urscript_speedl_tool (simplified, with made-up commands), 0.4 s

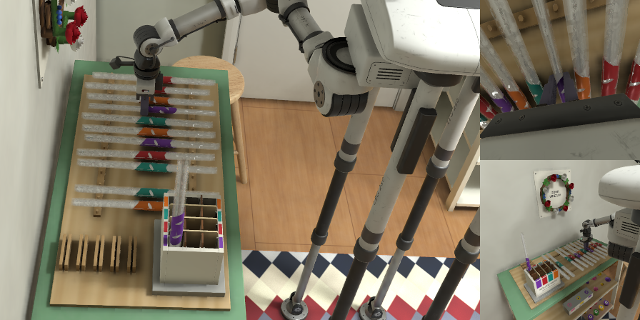R -92 1335 1571, 0 100 0, -6 0 100, 15. Base. Camera 1366, 9 69 72, 99 -13 0

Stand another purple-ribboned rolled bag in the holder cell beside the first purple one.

speedl(in_tool([-0.002, -0.006, -0.048, 0.01, 0.00, -0.01]), a=5)
rq_move(231)
set_base([0.000, 0.000, 0.000])
